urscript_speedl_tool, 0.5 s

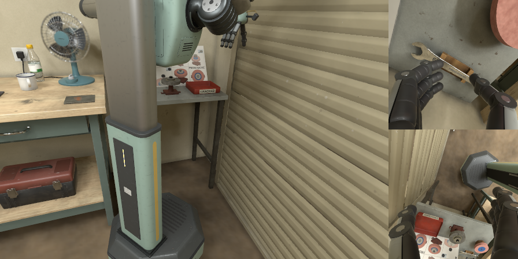R 202 110 1103, -1 100 -1, -69 -1 -73, 126, tips 0 -75 145, 23 74 147, 0 74 147, -23 74 147. L -440 397 1574, -2 100 2, -67 1 -74, 45, tips 0 38 145, 23 -25 147, 0 -25 147, -23 -25 147. Base. Camera 1326, 3 46 89, 100 -6 0

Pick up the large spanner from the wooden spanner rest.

speedl(in_tool([0.000, 0.000, 0.000, 0.00, 0.00, 0.00]), a=5) # right
rq_move(0) # right
set_thumb([0.000, 0.000, 0.000]) # right
set_index([0.000, 0.000, 0.000]) # right
set_middle([0.000, 0.000, 0.000]) # right
set_ring([0.000, 0.000, 0.000]) # right
speedl(in_tool([-0.016, 0.004, 0.012, 0.01, -0.01, -1.40]), a=5) # left
rq_move(207) # left
set_thumb([0.000, -0.020, -0.003]) # left
set_index([0.000, 0.012, -0.003]) # left
set_middle([0.000, 0.007, -0.002]) # left
set_ring([0.000, 0.008, -0.002]) # left
set_base([0.000, 0.000, 0.000])
